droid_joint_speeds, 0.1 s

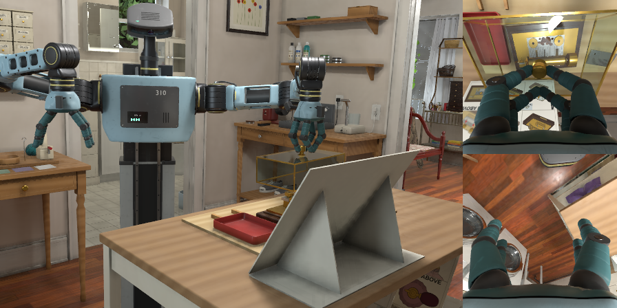R joints 113 56 -96 106 -74 99 144, 447 -234 241, 0 0 -100, 7 100 0, 112, tips 19 -66 131, 19 66 131, -19 66 131, -19 -66 131. L joints 98 65 -81 81 -89 106 133, 500 425 231, 0 0 -100, -46 89 0, 14, tips 19 15 129, 19 -16 131, -19 -4 126, -19 5 126. Torso joints 673. Base. Camera 1703 -63 435, -96 21 -18, 21 98 3

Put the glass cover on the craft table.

[0.00, 0.00, 0.00, 0.01, 0.00, 0.00, 0.01, 0.00, 0.000, 0.000, 0.000, 0.000, 0.000, 0.000, 0.000, 0.000, 0.000, 0.000, 0.000, 0.000, -0.03, -0.30, 0.06, 0.17, 0.08, 0.00, -0.23, 1.00, 0.000, 0.000, 0.000, 0.000, 0.000, 0.000, 0.000, 0.000, 0.000, 0.000, 0.000, 0.000, 0.000, 0.000, 0.000, 0.00]
